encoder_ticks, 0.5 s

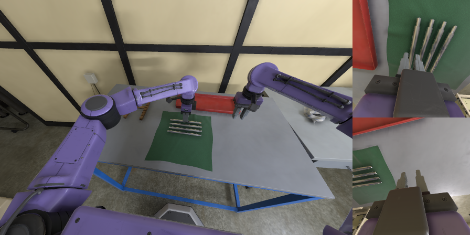R joints 116 44 69 88 -37 -108 76, 552 -234 111, 0 0 -100, -2 -100 0, 26. L joints 97 13 83 69 -49 -105 -1, 570 18 41, 1 0 -100, -100 2 -1, 17. Torso joints 732. Base. Head 8 48. Camera 129 10 528, 66 9 -74, 14 -99 0
3367,2553,2835,3052,1624,825,2909,26,3148,2191,2997,2837,1488,849,2032,17,732,0,0,2048,2138,2594

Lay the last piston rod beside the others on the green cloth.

3367,2553,2836,3053,1623,825,2908,26,3156,2349,3024,2884,1377,885,1907,22,732,0,0,2048,2138,2593
